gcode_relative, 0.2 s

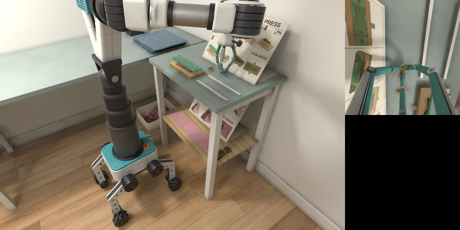R 541 -206 828, 0 0 -100, -87 49 0, 12, tips 0 -12 199, 11 7 199, -10 6 199. Base. Camera -245 -922 1382, 41 65 -63, 82 -57 -5

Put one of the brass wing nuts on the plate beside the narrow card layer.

G91 G1 X-13.6 Y11.2 Z24.7 A-0.2 B-0.2 C-18.3 S0.0
M100 (index) -0.3 -1.0 -0.1
